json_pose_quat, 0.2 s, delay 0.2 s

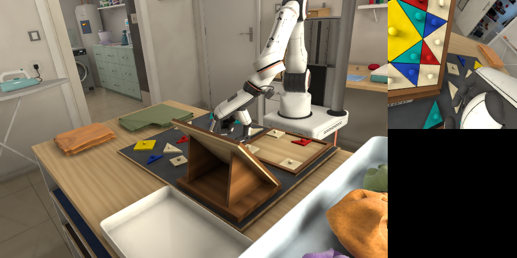R 645 136 57, -2 0 -100, 74 -68 -2, 11, tips 24 44 155, 25 90 156, 9 61 105, -14 57 94, -31 55 85. Base. Camera 1251 775 510, -53 -75 -40, -79 61 -10
{"arm": {"position": [0.645, 0.136, 0.057], "rotation": [0.005, -0.915, -0.402, 0.009], "gripper": 0.011, "thumb": [0.024, 0.044, 0.155], "index": [0.025, 0.090, 0.156], "middle": [0.009, 0.061, 0.105], "ring": [-0.014, 0.057, 0.094], "little": [-0.031, 0.055, 0.085]}, "base": [0.000, 0.000, 0.000]}

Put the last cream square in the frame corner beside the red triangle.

{"arm": {"position": [0.725, 0.086, 0.057], "rotation": [0.004, -0.851, -0.526, 0.002], "gripper": 0.010, "thumb": [0.025, 0.044, 0.155], "middle": [0.009, 0.062, 0.105], "little": [-0.030, 0.055, 0.084]}}
